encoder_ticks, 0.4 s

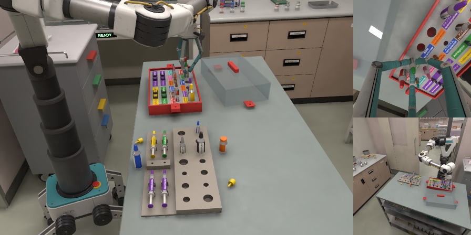R joints 72 31 -78 78 -103 90 58, 567 -93 68, -4 2 -100, -97 22 5, 16, tips 0 -12 199, 13 8 200, -14 9 199. Torso joints 462. Base. Camera 151 -1183 629, 26 78 -57, 94 -34 -4
2871,2402,1159,2938,876,3073,2712,16,0,-12,199,13,8,200,-14,9,199,462,0,0,2048

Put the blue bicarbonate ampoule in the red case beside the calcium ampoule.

2915,2455,1184,3014,917,3134,2734,34,0,-23,200,20,12,200,-21,12,199,462,0,0,2048
